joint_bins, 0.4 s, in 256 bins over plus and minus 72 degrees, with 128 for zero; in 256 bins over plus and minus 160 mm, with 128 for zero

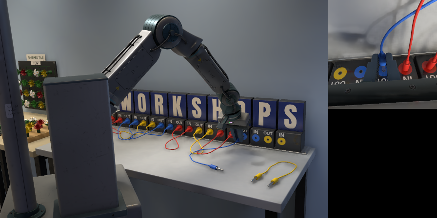R joints 82 41 7 97 25 19 -50, 258 -605 928, 31 -36 -88, 75 66 0, 13. Torso joints 544. Base. Camera -927 18 1371, 94 -26 -23, -28 -96 -5

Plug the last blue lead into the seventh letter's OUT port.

124 132 125 120 127 132 131 0 128 128 128 128
